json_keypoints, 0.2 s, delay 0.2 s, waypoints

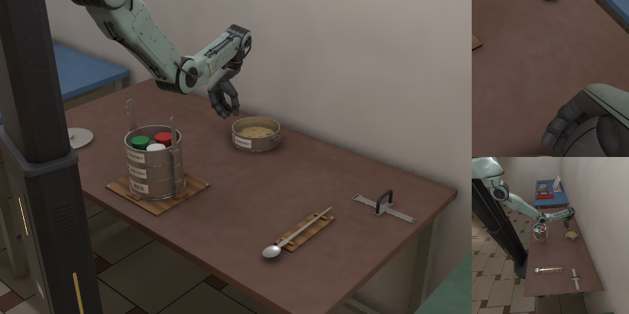R 592 295 120, 15 -35 -92, -36 85 -38, 26, tips 20 34 148, 27 78 150, 5 79 150, -16 80 146. Base. Camera -398 -1291 999, 47 73 -49, 84 -55 -2
{"arm": {"points": [573.2, 337.1, 230.6, 599.8, 275.5, 128.6, 583.4, 314.2, 111.1], "thumb": [19.6, 33.9, 148.3], "index": [27.1, 78.1, 149.9], "middle": [5.4, 79.0, 149.8], "ring": [-16.5, 79.8, 145.5]}, "base": [0.0, 0.0, 0.000]}

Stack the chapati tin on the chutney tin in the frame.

{"arm": {"points": [550.0, 311.6, 211.8, 606.5, 272.2, 111.0, 572.5, 296.4, 92.7], "thumb": [19.5, 34.1, 148.6], "index": [27.1, 78.1, 149.4], "middle": [5.4, 78.8, 149.3], "ring": [-16.5, 79.7, 145.6]}, "base": [0.3, 0.0, 0.000]}
